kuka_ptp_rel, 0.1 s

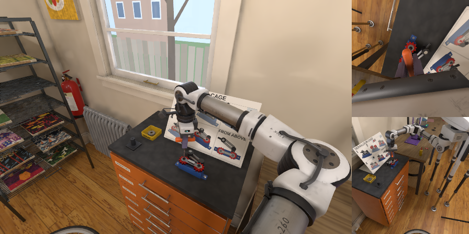R joints 63 102 -85 98 -77 93 -51, 740 -114 146, 0 0 -100, 100 -5 0, 15. Torso joints 687. Base. Head -8 33. Camera 258 -12 594, 83 -12 -55, -14 -99 0

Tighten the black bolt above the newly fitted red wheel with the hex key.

PTP_REL {A1 0.28, A2 0.85, A3 -0.63, A4 0.41, A5 0.51, A6 -1.10, A7 12.09}
GRIP(0.0)
